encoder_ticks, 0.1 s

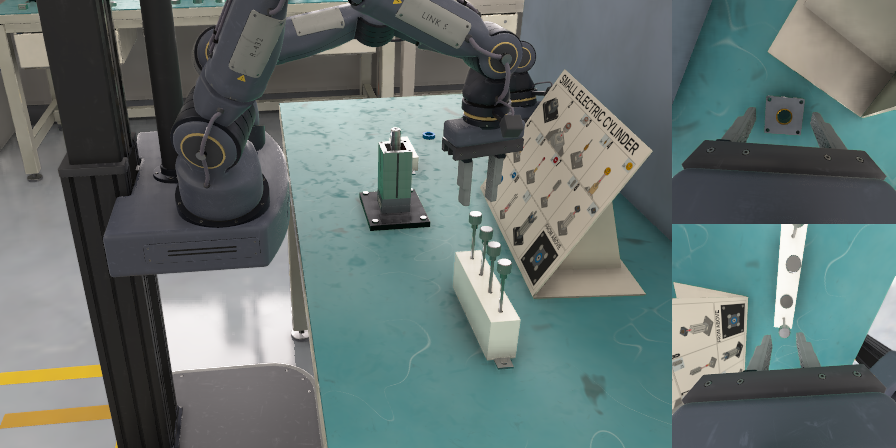R joints 16 23 11 97 -28 61 -93, 459 -304 184, 0 0 -100, -98 -20 0, 35. L joints 8 79 30 33 -37 67 -57, 710 136 37, 11 -26 -96, -92 -40 0, 80. Torso joints 529. Base. Camera 136 -1270 680, 9 87 -48, 99 -11 -1
2234,2308,2178,3157,1730,2742,987,35,2138,2945,2384,2423,1626,2809,1403,80,529,0,0,2048

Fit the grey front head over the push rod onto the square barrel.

2234,2308,2178,3157,1730,2742,987,35,2141,2960,2382,2417,1626,2799,1398,40,529,0,0,2048
